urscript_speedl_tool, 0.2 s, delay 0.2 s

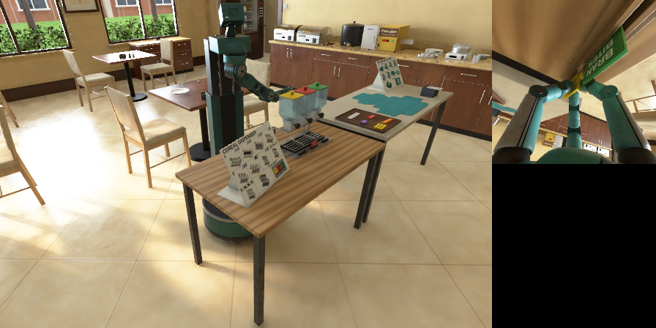R 443 830 2124, 35 88 32, -67 0 74, 8, tips 0 -12 153, 11 6 153, -12 7 153. Base. Camera 1613, -1 51 86, 100 2 0

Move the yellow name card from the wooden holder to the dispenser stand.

speedl(in_tool([0.000, 0.000, 0.000, 0.00, 0.00, 0.00]), a=5)
rq_move(255)
set_thumb([0.000, 0.037, -0.015])
set_index([-0.041, -0.024, -0.019])
set_middle([0.023, -0.015, -0.019])
set_base([0.000, 0.000, 0.00])
